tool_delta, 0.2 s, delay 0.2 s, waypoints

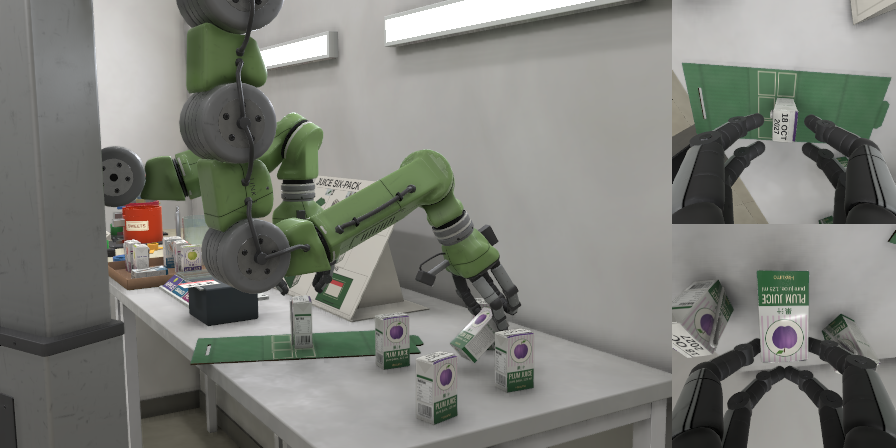R 254 299 1180, 48 87 15, -32 1 95, 42, tips 18 -29 147, 18 29 147, -18 6 146, -18 -6 146. L -68 274 1313, 0 100 0, 99 0 14, 44, tips 18 30 146, 18 -30 146, -18 -30 147, -18 30 146. Base. Camera 387, 0 13 99, 100 2 0

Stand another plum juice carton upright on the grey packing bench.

R499500500500495500485t500507499i500491498m500493497r500508496 L499499500500500500499t500500500i500500500m500500500r500500500 B500500500
